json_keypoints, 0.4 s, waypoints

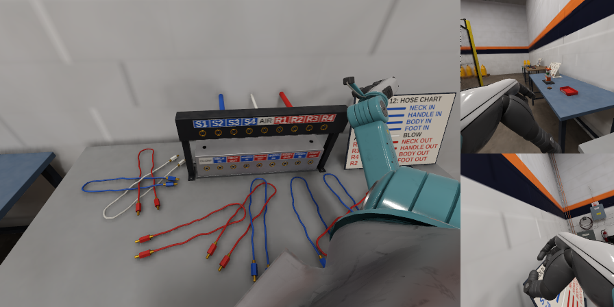R 262 -787 1190, 62 -69 -37, -56 -72 41, 14, tips 17 26 106, 17 68 107, 6 44 74. L 394 476 1064, 68 -21 -70, -52 -82 -25, 72, tips 15 12 123, 16 -106 124, 6 -44 74. Base. Head -42 42. Camera 105 -56 1450, 55 -50 -67, -67 -74 0
{"right": {"points": [186.8, -704.0, 1234.1, 271.2, -774.2, 1182.6, 252.1, -799.0, 1196.6], "thumb": [17.5, 26.2, 105.9], "index": [17.4, 67.5, 107.4], "middle": [6.2, 43.6, 74.4]}, "left": {"points": [312.8, 501.2, 1148.7, 370.4, 438.3, 1052.6, 418.0, 513.3, 1075.9], "thumb": [15.2, 12.3, 123.0], "index": [15.6, -105.5, 123.8], "middle": [6.1, -43.6, 74.0]}, "base": [0.0, 0.0, 0.000], "head": [-0.733, 0.735]}

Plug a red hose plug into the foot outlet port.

{"right": {"points": [115.7, -735.4, 1199.9, 169.9, -829.7, 1146.5, 140.5, -845.3, 1155.3], "index": [17.8, 67.1, 107.5], "middle": [6.1, 43.6, 75.0]}, "left": {"points": [312.9, 501.1, 1148.9, 370.4, 438.2, 1052.7, 418.0, 513.2, 1076.1], "thumb": [15.2, 11.9, 123.1], "index": [15.8, -105.7, 124.2], "middle": [6.2, -43.6, 73.9]}, "head": [-0.732, 0.734]}
